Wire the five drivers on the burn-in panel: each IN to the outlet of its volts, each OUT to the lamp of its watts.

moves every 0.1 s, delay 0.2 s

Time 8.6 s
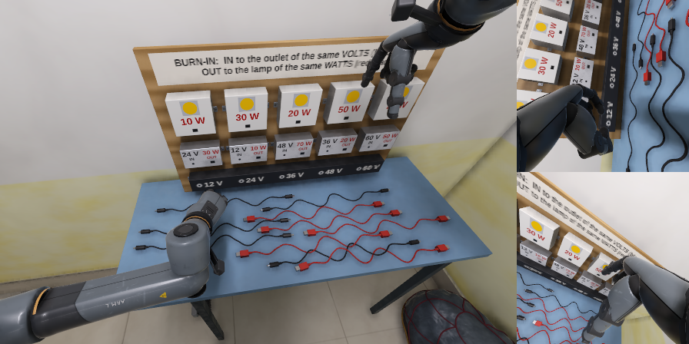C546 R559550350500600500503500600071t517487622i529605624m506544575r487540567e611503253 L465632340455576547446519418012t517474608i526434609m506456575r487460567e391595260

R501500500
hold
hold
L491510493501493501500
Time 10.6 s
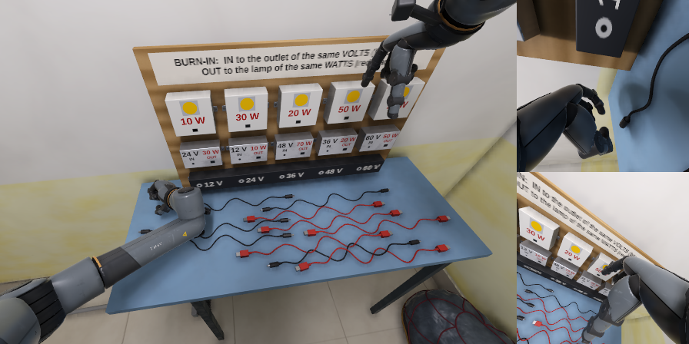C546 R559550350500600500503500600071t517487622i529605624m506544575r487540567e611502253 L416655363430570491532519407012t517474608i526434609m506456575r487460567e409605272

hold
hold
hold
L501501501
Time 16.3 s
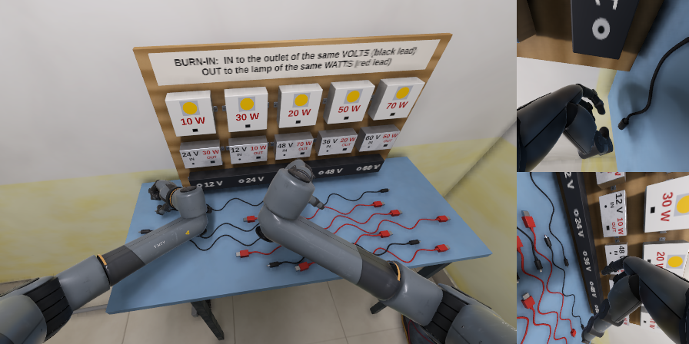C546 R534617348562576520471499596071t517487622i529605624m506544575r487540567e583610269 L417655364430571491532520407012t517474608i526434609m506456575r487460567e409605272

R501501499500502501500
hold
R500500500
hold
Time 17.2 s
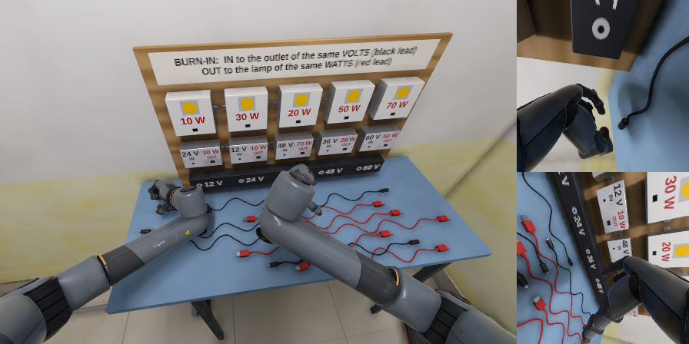C546 R534624346560578517476498597067t517489622i529601625m506544575r487540567e583612267 L417655364430570491532520407012t517474608i526434609m506456575r487460567e409605272

R496542522i500501500e495499505
R495534536
R496524542
R497517541
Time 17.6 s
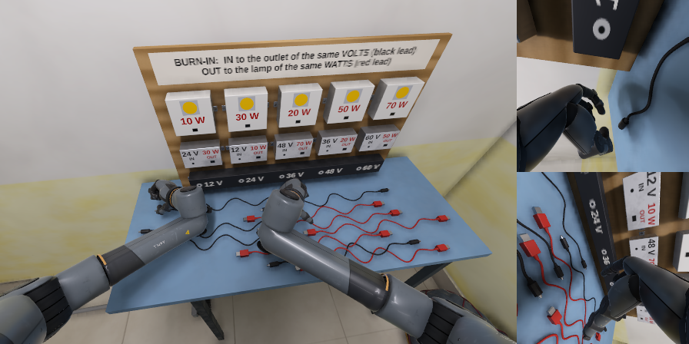C546 R532642355560578516476498597066t517491623i529602625m506544575r487540567e580612268 L416655364430570491532520407012t517474608i526434609m506456575r487460567e409605272

R498515530
R499517517
R499513507
hold
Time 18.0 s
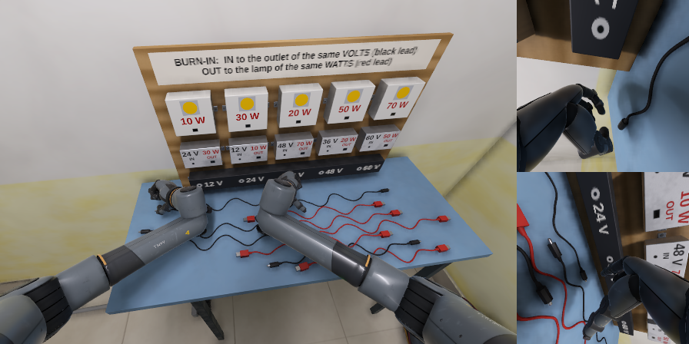C546 R532650368560578516476499597065t517491623i529602625m506544575r487540567e574610274 L417655364430571491532520407012t517474608i526434609m506456575r487460567e409605272

R500500500500499500500
hold
R500501500
R499510503
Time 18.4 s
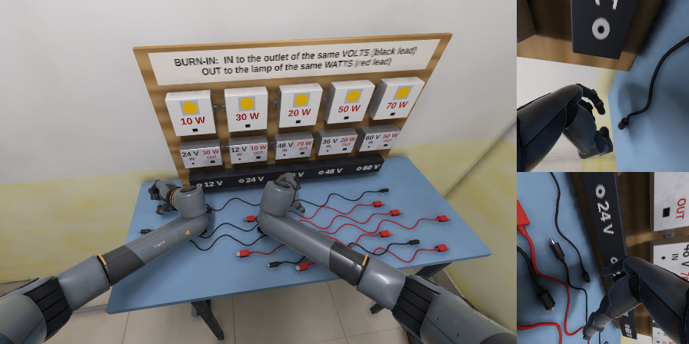C546 R531651369560578517475498597065t517491623i529602625m506544575r487540567e574610275 L417655364430570491532520407012t517474608i526434609m506456575r487460567e409605272

R497522506500501501500
R497524505
R499518501
R500510494
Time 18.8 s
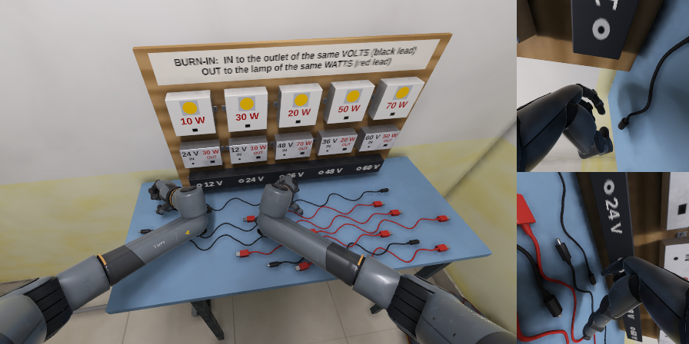C546 R531658371560579516476499597065t517491623i529602625m506544575r487540567e571611275 L417655364430571491532520407012t517474608i526434609m506456575r487460567e409605272

R502504486
R503500482e511503490
R503499482e511503490
R502500488e506502493
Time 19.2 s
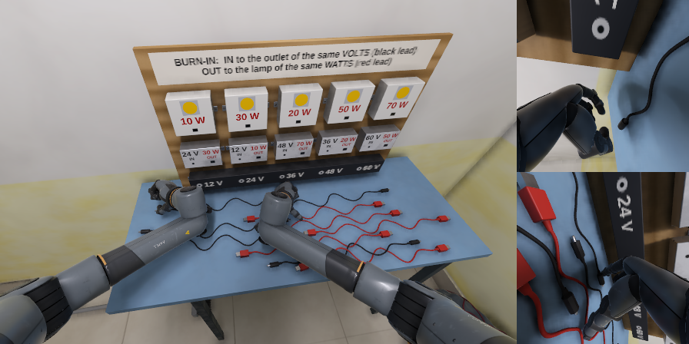C546 R531661366559579516476498597065t517491623i529602625m506544575r487540567e573612272 L416655364430570491532520407012t517474608i526434609m506456575r487460567e409605272

Re502501498
hold
hold
hold
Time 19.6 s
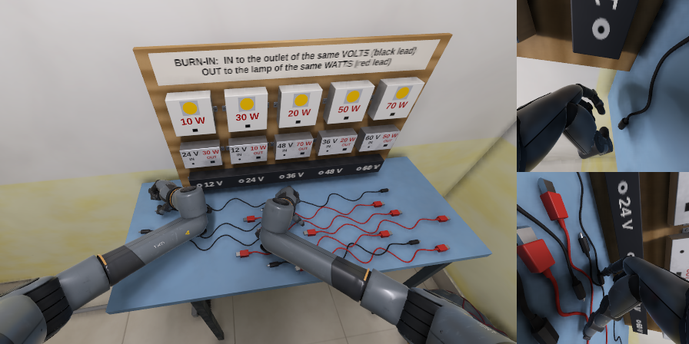C546 R532661363560579516476498597065t517491623i529602625m506544575r487540567e575613270 L417655364430571491531520407012t517474608i526434609m506456575r487460567e409605272

hold
hold
R500490502t500504501i500496500
R499482505500501500500t500510501i499490500
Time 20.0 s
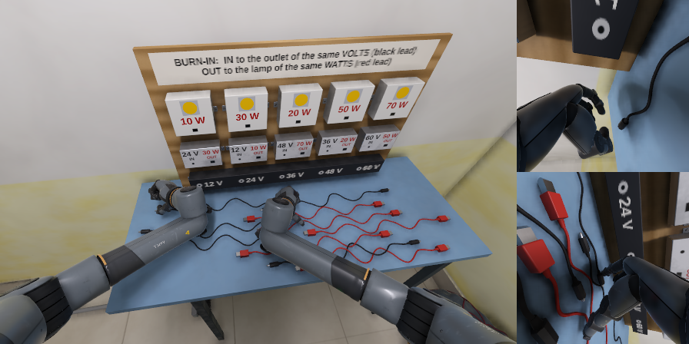C546 R532661363560579516476498597065t517491623i529602625m506544575r487540567e575613270 L417655364430570491532520407012t517474608i526434609m506456575r487460567e409605272

R499486507502504499500t500511501i499489499
R498495507504507498500t500508500i499489494
R498498507505508498500i499488487
R498499508505508498500i500488485
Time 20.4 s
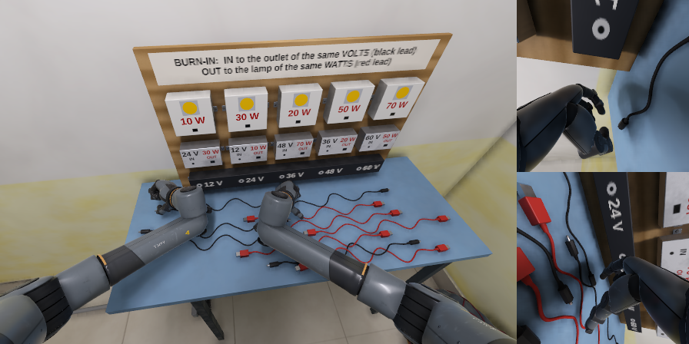C546 R531656365561577515481496598048t517502625i527588624m506544575r487540567e572612273 L416655364430570491532520407012t517474608i526434609m506456575r487460567e409605272

R499499508505509497500t499487498i499490490
R499498508505509497500i499490496
R498499507505508498500t500490499
R498499508505508498500i500495500
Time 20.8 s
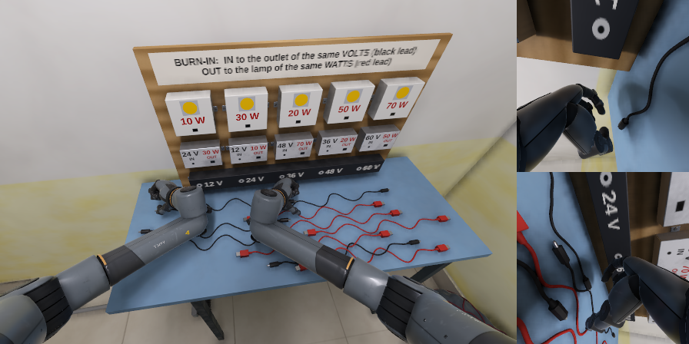C546 R531655369566574512494489599048t516494624i526574609m506544575r487540567e565611276 L416655364430570491532520407012t517474608i526434609m506456575r487460567e409605272

R498499507505508498500t501503501i500499500
R498498507505508498500t501512502i500496498m500500499r500500499
R499499504t500504500i500498500m500500501r500500499
Rt500506499i500498500m500500501r500499500
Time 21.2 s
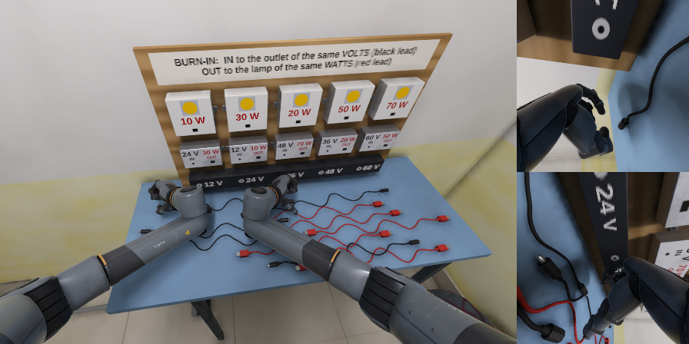C546 R530654372569571509506482598045t517495624i526569609m506544575r487540567e558609279 L417655364430570491532520407012t517474608i526434609m506456575r487460567e409605272

Rt500506497i500499501r500500501
Rt500510492
Rt500512486
Rt500513486m500500499
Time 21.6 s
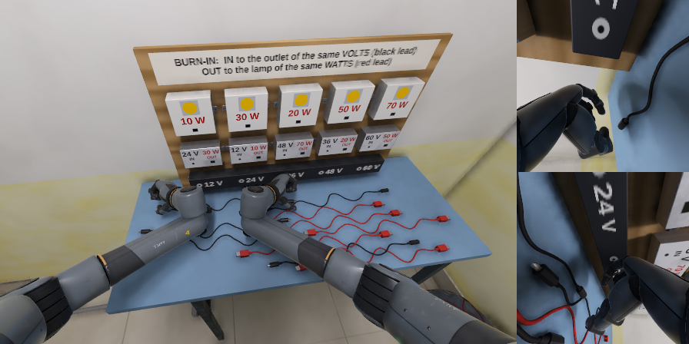C546 R530654372570571509507481598034t517505621i526566609m506544575r487540567e557609280 L416655364430570491532520407012t517474608i526434609m506456575r487460567e409605272

Rt500511491
Rt500510496
Rt500505499
Rt500504500
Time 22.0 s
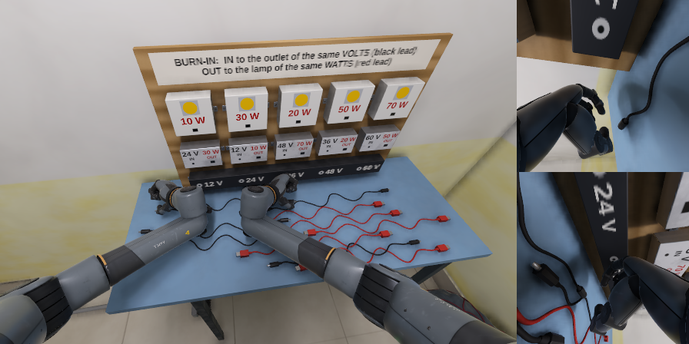C546 R530654372570571509507481598019t517520608i526566609m506544575r487540567e557609280 L417655364430571491532520407012t517474608i526434609m506456575r487460567e409605272

Rt500503500
Rt500503500
R500507502501504500500t500506498i499493497m500500499r500500498 L500506499
R501520505501509500500t500501500i500499500m500500501r500500499 L500516498
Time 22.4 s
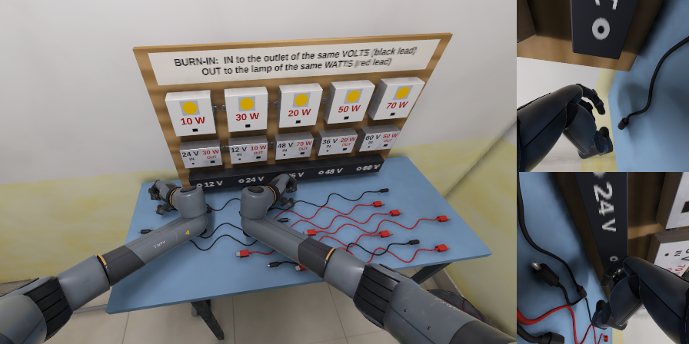C546 R530654372570571509507481598014t518525608i526566609m506544575r487540567e557609280 L417655364430570491532520407012t517474608i526434609m506456575r487460567e409605272

R500525505501509500500t500501500i500502500m500500501 L499522498
R499521502500505500500r500500501 L499521499500500499500
R500515500i500502501 L500516499
R500510499 L501510499
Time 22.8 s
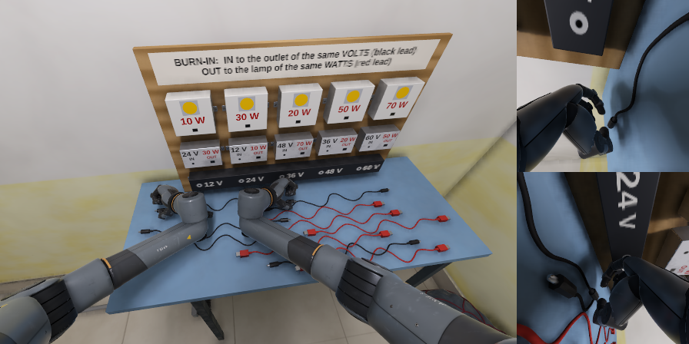C546 R530663373571571502517480596011t518527607i526566608m506544575r487540566e548607282 L416663363430571491532520407012t517474608i526434609m506456575r487460567e412606271

R501507499 L501506499
Rt501499501
Rt501498501
hold
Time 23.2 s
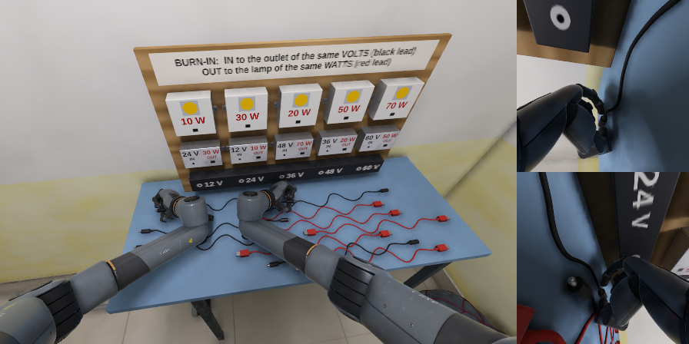C546 R530665374570571502517480596010t516528607i526566609m506544575r487540567e545606283 L417666363430571491532520407011t516473607i526434609m506456575r487460567e413607272

Rt502497502 Lt502501501
Rt502503501i500495500 Lt501496501i499505500
hold
Rt502504500i500495499 Li499505500
Ri500495500 Lt501498500i500505500
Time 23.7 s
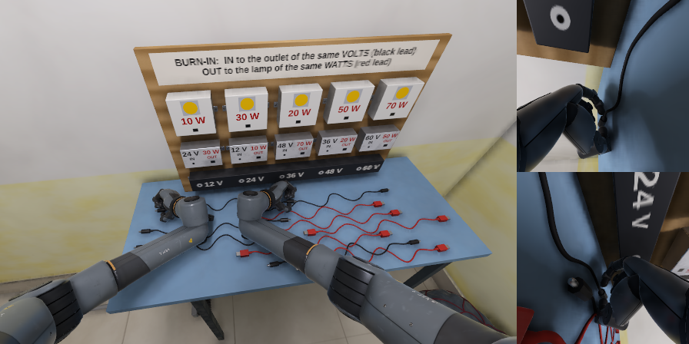C546 R530665374570571502517480597008t516529608i525563609m506544575r487540567e545606283 L417666363430571491532520407007t516470608i525437609m506456575r487460567e413607272

Ri500495500 Li500505500
Ri500495500 Lt501498500i500505500
Rt502503500i500495500 Lt500497500i499505500
Rt502504500i500495500 Lt500500499i500501499
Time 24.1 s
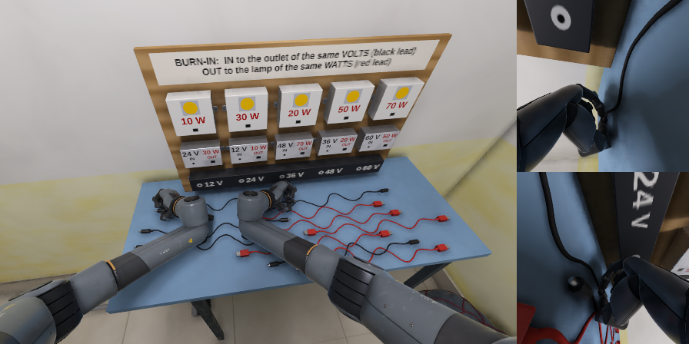C546 R530665374570571502517480596004t516531608i525558609m506544575r487540567e546606283 L417666364430571492532520407003t517468608i525441609m506456575r487460567e413607272

Rt502500500i500499500 Lt501498498i500503498m500500498r500500498
R502505500t502504498i500497498m500500499r500500499 Lt501495497i499506496m500500497r500500497
Rt502507497i499494497m500500497r500500497 Lt501494497m500500497
R502505500500500500500t502509497i499492497 Lt501493498i499507497m500500497r500500497
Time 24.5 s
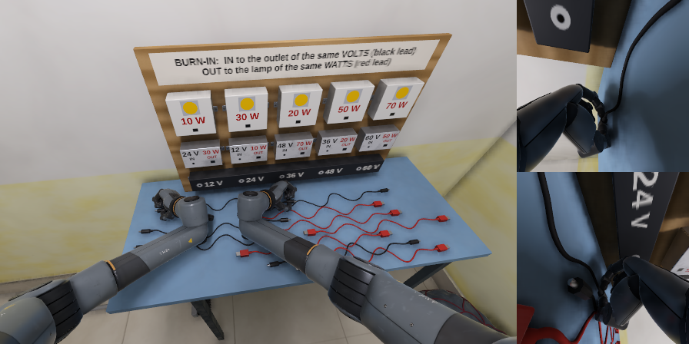C546 R530665374570571502517480596003t516531608i525557608m506544575r487540567e546606283 L417666363430571492532520407002t517467607i525442608m506456573r487460565e413607272

R502504500m500500497r500500497 L500501500t501494498m500500497r500500497
R502502500m500500497r500500497 L500500500m500500497r500500497
R502499500m500500497r500500497 L500497500i499508496m500500497r500500497
R502493500m500500497r500500497 L500491500t501495499i499507497m500500497r500500497
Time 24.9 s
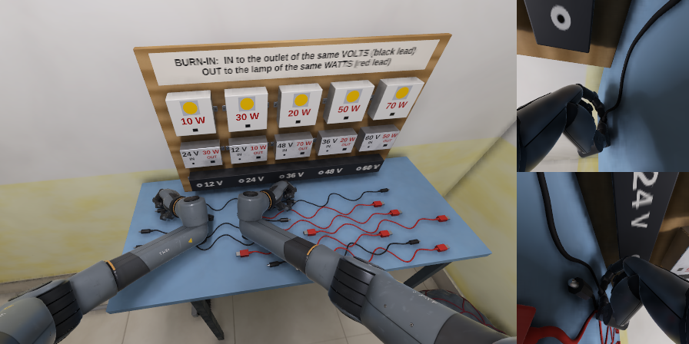C546 R530665374570571503517479596001t516532607i525556609m506544571r487540563e546606282 L417666363430571491532520407001t517466606i525442609m506456569r487460562e412607272

R501484499t502508497i499492495m500500497r500500497 L500483500t501498500i500505498m500500497
R500476499t502506498i499494496m500500497 L500475500i500504498m500500497r500499498e490493501
R501478499t502504499i500496498m500500497r500501498 L500478499
L500489500r500498500
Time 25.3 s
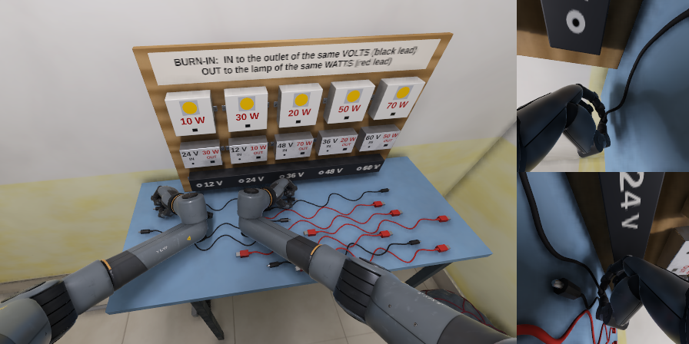C546 R530659373570571502517480596001t516533607i525556609m506544567r487540559e549607282 L416659363430571491532520407001t517467607i525443609m506456566r487460558e409606271

R500498500m500501499r500502499 Lm500500501
Rr500501500
hold
hold
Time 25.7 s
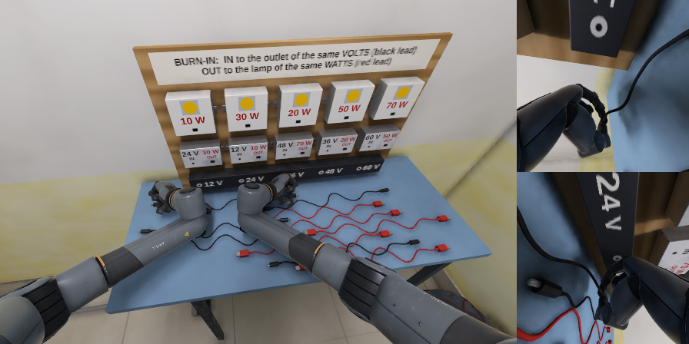C546 R530656373570571502517480596002t516532607i525556610m506545565r487542558e551607282 L416656363430571491532520407001t517467607i525443609m506456566r487458558e409605271

hold
L500500499
hold
hold
hold
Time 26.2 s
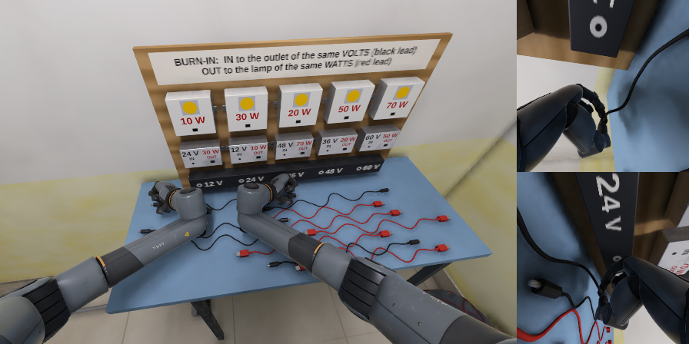C546 R530656373570571502517480596002t516532608i525556610m506545565r487542558e551607282 L416656363430571491532520407002t517467607i525443609m506456566r487458558e409605271

R501494499500492500500 L502484496500508500500
R501487497500484500500e535507492 L506469491500515500500
R503481493500482500500i500495497 L516466479500517500500
R504477491500481500500t501505498i500494497 L526473470500518500500t501496499i500505497m500499499r500500499
R506477488499481500500t501506498m500500499r500500499 L532486466500518500500
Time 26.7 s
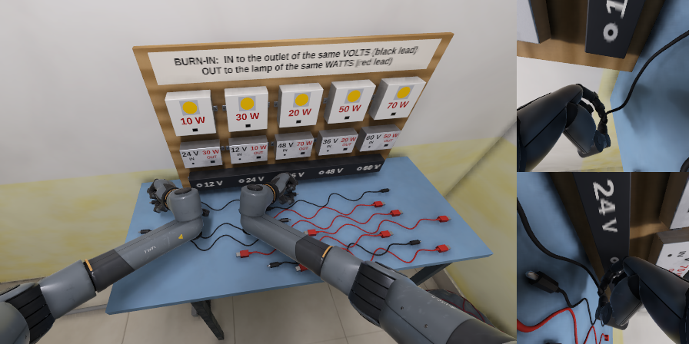C546 R530653373569571513502480598002t516532608i525556610m506545565r487542558e562609278 L418648360430571501518519404002t517467607i525443609m506456566r487458558e400601265

R507478484499481500500t501507497i499493496 L534498467499517500500t501495498i499506496m500499498e486495481
R508480478499482500500t502508497m500500498 L534507470499517500500t501494498i499507496r500500499e490496485
R508483473500482500500i499492495r500501499 L533511472499517500500t501493498e493497487
R506486469500482500500 L534513477500517499500
